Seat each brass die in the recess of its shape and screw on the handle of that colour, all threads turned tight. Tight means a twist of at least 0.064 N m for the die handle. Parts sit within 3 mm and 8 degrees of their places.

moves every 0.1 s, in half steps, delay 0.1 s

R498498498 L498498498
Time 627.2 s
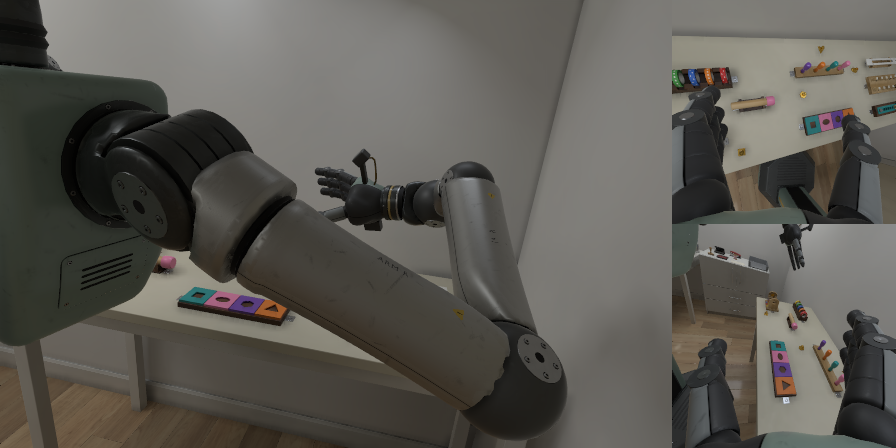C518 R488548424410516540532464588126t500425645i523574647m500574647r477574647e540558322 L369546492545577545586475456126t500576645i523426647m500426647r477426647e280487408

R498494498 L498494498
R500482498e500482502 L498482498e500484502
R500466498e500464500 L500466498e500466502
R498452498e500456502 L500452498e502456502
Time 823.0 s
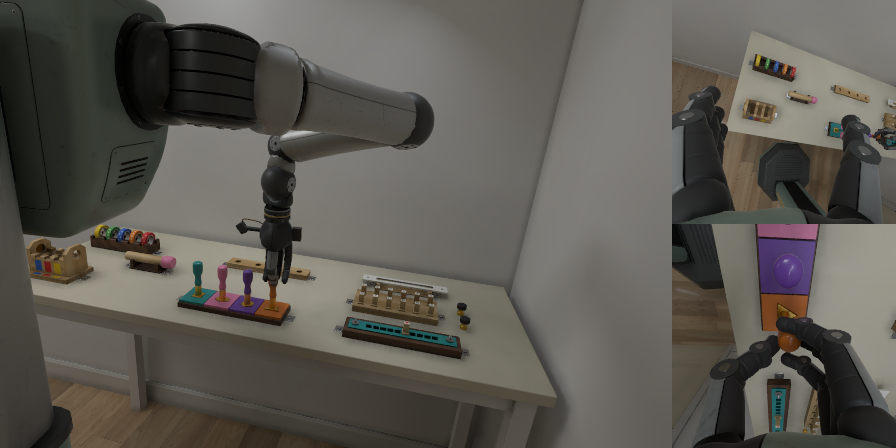C518 R469605458500600500507500600016t500488644i523502643m500522648r477502643e529507427 L316522478525577559596475493126t500576645i523426647m500426647r477426647e266464366

Rt500509497m500479492r500501500
Rt500504498i500503501m500489496
Rt500501500i500497499m500500501r500499500
Rt500500499i500497499m500501500r500501500
Rt500499500m500501500
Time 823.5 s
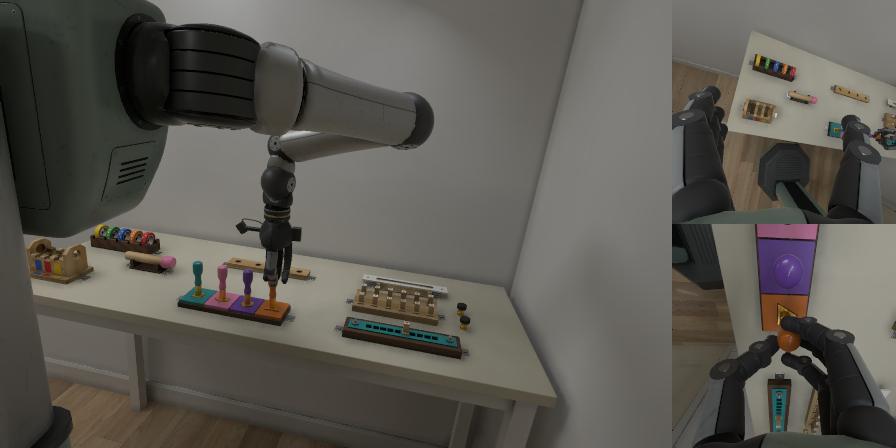C518 R469605458500600500508500600017t500487644i523506645m500522648r477502643e529507427 L316522478525577559596475493126t500576645i523426647m500426647r477426647e266464366

R502500498i500500499m500501499r500502500
Rt500499499r500502500
Rt500495500i500506500m500504500r500506501
Rt500489500i500517502m500507499r500515502
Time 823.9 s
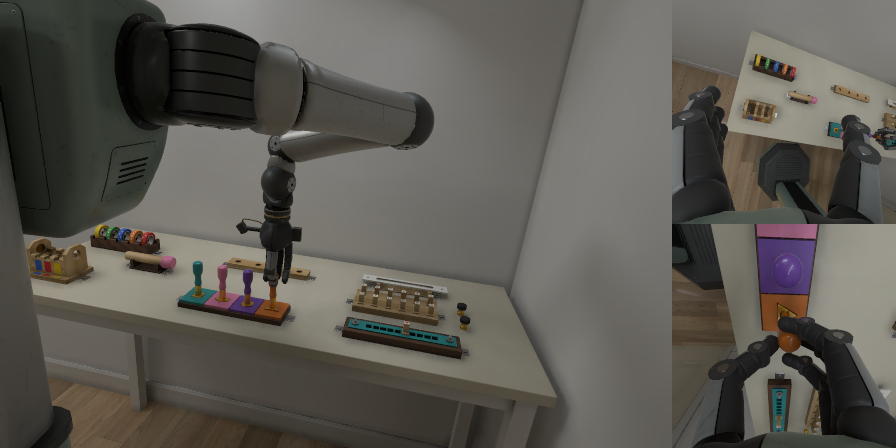C518 R469606458500600500508500600020t500486644i523503643m500524648r477504643e529508427 L316522478525577559596475493126t500576645i523426647m500426647r477426647e266464366

Rt500487501i500521502m500508499r500519502
Ri500516502m500504499r500515502
Rt500495501m500501500r500509502
Ri500503501m500498500
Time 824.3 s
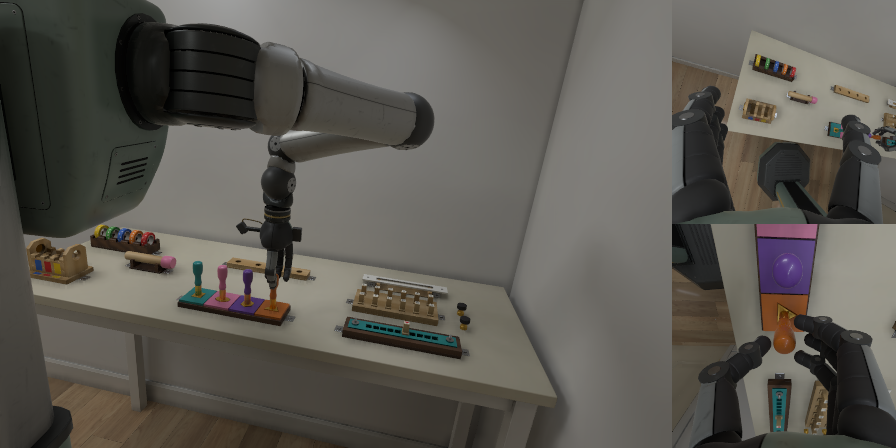C518 R469606458500600500508500600038t500475644i523522646m500531647r477520646e529508427 L316522478525577559596475493126t500576645i523426647m500426647r477426647e266464366

Rm500497500r500502500
Rm500496500
R500498498r500501500
R500496498m500497500
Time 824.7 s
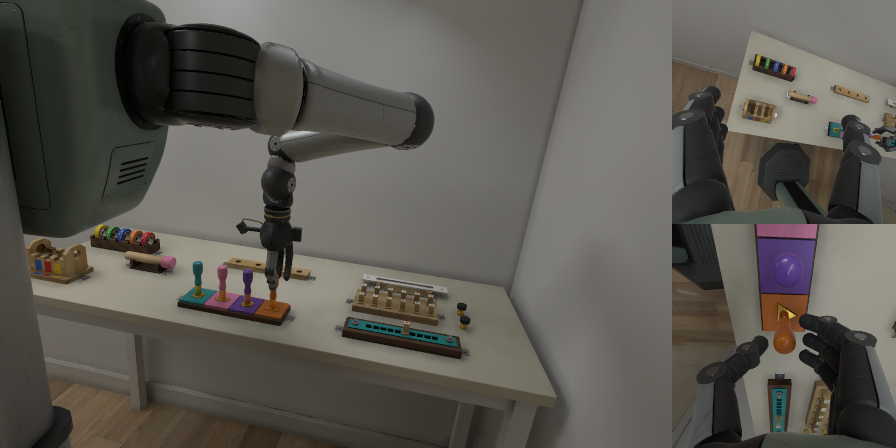C518 R469606458500600500508500600037t500473645i523525646m500528647r477524646e529508427 L316522478525577559596475493126t500576645i523426647m500426647r477426647e266464366

R500490498
R500482498e502480502
R502468500502500500500m500499500e498464506
R504450504e502446504
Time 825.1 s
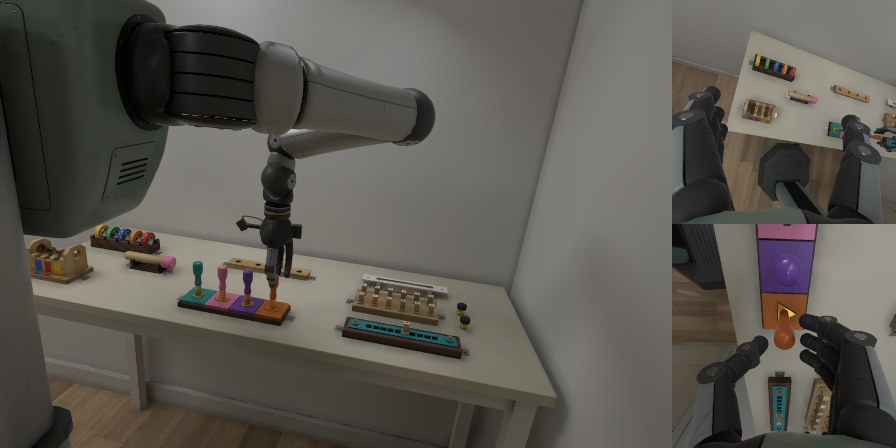C518 R469603458500600500508500600035t500473645i523525646m500526647r477525647e529506427 L316522478525577559596475493126t500576645i523426647m500426647r477426647e266464366

R515442517510500499500e505444492
R528444534519500493500
R543450547525500492500
R558456554529500492500
